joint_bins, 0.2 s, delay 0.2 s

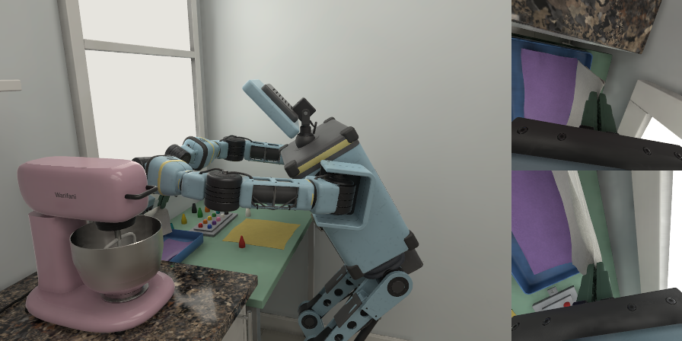R joints 129 6 -91 65 74 -89 -11, 665 -38 160, 40 -15 -91, 85 -31 42, 3. L joints 129 20 -92 59 88 -71 110, 732 138 162, 40 -14 -91, 85 -32 42, 2. Torso joints 363. Base. Camera 292 1292 609, 1 -97 -24, -100 0 -3

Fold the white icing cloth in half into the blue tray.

126 128 127 125 126 131 126 13 125 124 128 120 128 130 124 0 128 128 128 128
